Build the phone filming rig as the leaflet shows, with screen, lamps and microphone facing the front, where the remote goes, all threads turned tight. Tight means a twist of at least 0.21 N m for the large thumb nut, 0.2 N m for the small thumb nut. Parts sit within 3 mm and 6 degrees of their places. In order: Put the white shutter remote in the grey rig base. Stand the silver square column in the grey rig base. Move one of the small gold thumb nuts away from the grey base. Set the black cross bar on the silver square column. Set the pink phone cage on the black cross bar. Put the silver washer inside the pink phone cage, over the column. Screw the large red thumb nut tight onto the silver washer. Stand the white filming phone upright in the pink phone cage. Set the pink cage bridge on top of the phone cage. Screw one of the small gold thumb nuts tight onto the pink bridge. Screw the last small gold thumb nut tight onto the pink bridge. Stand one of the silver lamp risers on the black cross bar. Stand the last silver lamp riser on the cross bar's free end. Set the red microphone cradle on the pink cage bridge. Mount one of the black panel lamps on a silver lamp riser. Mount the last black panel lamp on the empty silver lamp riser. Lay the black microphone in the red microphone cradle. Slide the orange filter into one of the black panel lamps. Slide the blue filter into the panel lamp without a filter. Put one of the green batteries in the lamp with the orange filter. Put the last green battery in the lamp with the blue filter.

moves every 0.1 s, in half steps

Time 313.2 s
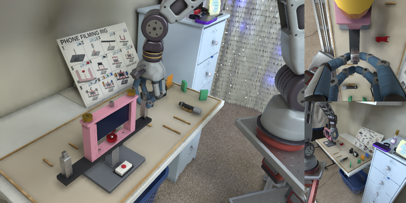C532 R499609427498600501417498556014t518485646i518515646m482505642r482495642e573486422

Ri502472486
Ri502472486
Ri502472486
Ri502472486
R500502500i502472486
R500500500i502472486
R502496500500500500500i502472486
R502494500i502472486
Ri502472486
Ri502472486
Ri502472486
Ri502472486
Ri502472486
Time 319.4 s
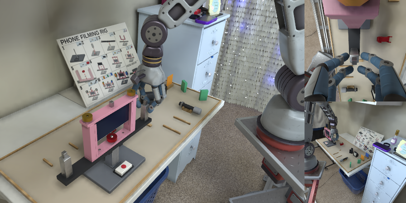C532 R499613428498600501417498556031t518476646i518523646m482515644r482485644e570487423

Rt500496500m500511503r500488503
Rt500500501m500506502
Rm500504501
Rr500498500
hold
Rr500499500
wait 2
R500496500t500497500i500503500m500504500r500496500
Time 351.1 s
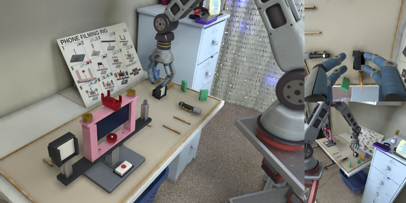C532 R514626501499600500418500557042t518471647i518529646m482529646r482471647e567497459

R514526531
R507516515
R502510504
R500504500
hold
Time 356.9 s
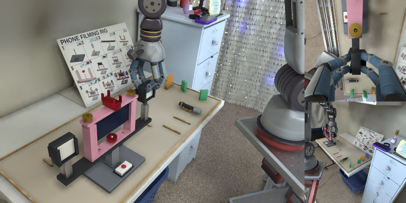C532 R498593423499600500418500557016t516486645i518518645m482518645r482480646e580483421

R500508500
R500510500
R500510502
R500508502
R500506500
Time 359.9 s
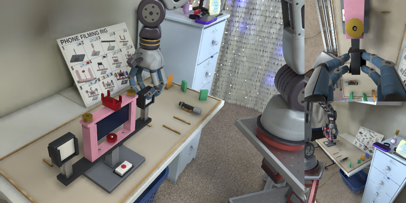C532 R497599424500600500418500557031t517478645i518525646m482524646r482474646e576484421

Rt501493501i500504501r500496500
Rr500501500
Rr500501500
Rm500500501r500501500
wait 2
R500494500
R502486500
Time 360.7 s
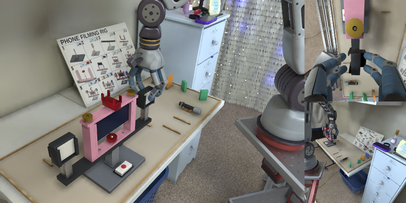C532 R497599424500600500418500557042t518471646i518529647m482529647r482471647e576484421

R506472504500496500500
R513464513500488500500
R532464533500472500500
R550474552500456500500
R569494570500442500500
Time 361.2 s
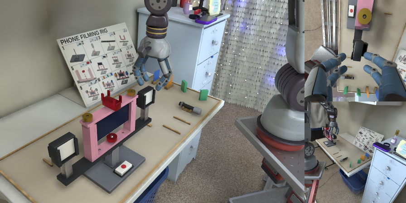C532 R502592428499600500411500545042t518471646i518529647m482529647r482471647e585481422

R576520576500434500500
R578546578500434500500
R574562576500436500500
R572574574502438500500
R571578570502438500500
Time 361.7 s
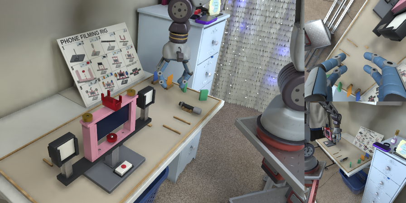C532 R522603449499600499401499487042t518471646i518529647m482529647r482471647e592479428

R571582570502438498500
R571580570502438498500
R571582570502438500500
R569580570502440500500
R563576565502444500500
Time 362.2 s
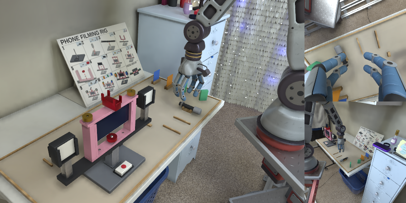C532 R538621465499600500418499442042t518471646i518529647m482529647r482471647e586483439

R556570557502450500500
R543556541502462500500
R528542528502476500500
R513524513
R504514504500496498500
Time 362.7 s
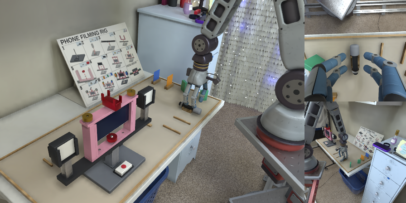C532 R549636476499600500442500419042t518471646i518529647m482529647r482471647e580488451

hold
hold
hold
hold
R500506502
R498516502
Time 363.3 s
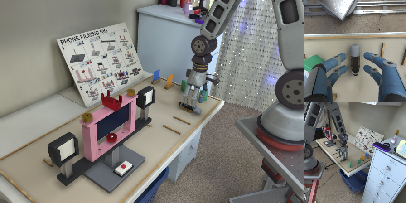C532 R550637476500600500443500418042t518471646i518529647m482529647r482471647e579488451

R498528500
R500534500
R500532500
R500524500
hold
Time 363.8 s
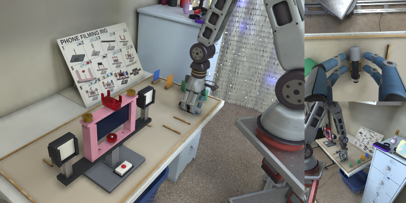C532 R549644476500600500443500418042t518471646i518529647m482529647r482471647e574493456

hold
R500500500
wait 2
Rt501503500i500496500m500496500r500503500
Rt501506500i500493500m500492500r500507500
Rt500509500i500490500m500490500r500510500
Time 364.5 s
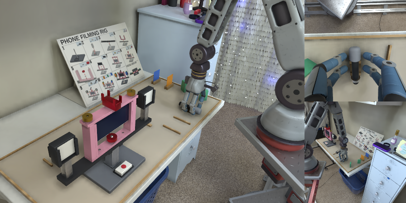C532 R549645476500600500443500418039t518472646i518527647m482527647r482472647e573493456

Rt500510500i500489500m500489500r500511500
Rt500511500i500488500m500489500r500511500
Rt500499500i500500499m500494500r500505500
Rt500502499i500495498m500497499r500502499
Rt500509497i500486495m500489495r500510496
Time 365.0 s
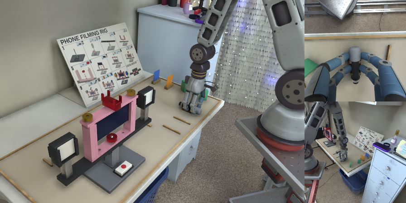C532 R549644476500600500443500418025t519479647i518520647m482517648r482483647e573493456

Rt500516495i500478492m500480491r500519492
Rt500519493i500473489m500474488r500525489
Rm500474487
Rr500525488
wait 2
R500496500
R500490500
R500480500
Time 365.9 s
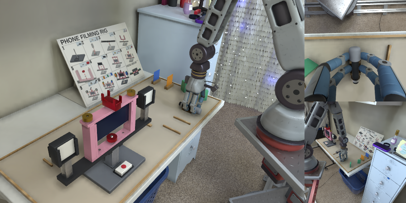C532 R549644476500600500443500418022t519481647i518519647m482514646r482486646e573493456

R500466500
R494458494i500474488m500479490r500520491
R485450483
R473442466
R462434453
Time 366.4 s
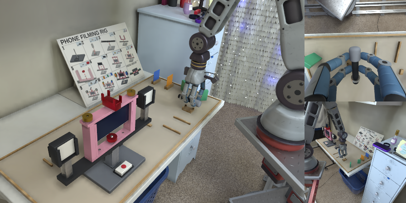C532 R546631472500600500443500418022t519481647i518518647m482514646r482486646e581486447

R449428438
R441422427
R438420423
R438420423
R436422423
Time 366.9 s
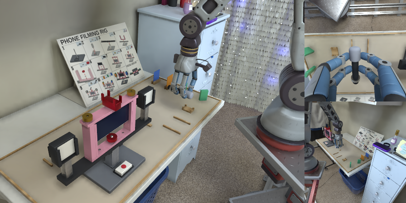C532 R532614455500600501442501418022t519481647i518518647m482514646r482486646e590480431

R434420421
R434420421
R434422421498498502500
R434430419
R430436416t500518492i500473488m500480491r500519492
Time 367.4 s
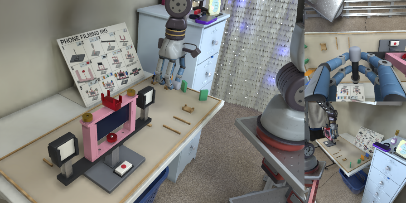C532 R514592433499600500443500418021t519481647i518518647m482514646r482486646e594479423

R427444412500500500500
R425452408
R423460406
R421464406
R421470404
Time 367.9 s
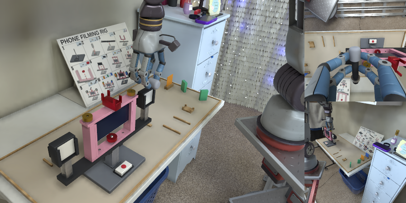C532 R495581410500600501443501418021t519481647i518518647m482514646r482486646e584481417

R423474404500498502500
R429482410
R436488423
R450498442
R467504459
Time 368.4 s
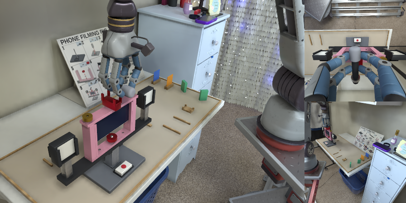C532 R480578390499600501444501417021t519481647i518518647m482514646r482486646e569488409

R484508479
hold
R498502500
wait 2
Ri500472487m500481492
hold
R500502500
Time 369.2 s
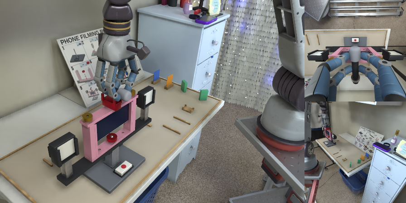C532 R478579388499600501444500417021t519481647i518518647m482514646r482486646e567489408

R502504500
R502510500500500502500
R500514500
R500518500
R500520500
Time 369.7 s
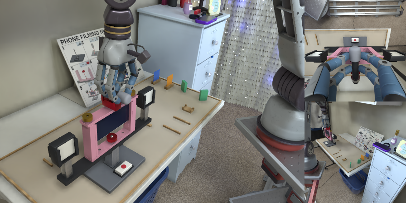C532 R478582388498600501444500417021t519481647i518518647m482514646r482486646e567489408

R500518500
R498516500
hold
R500504500
hold
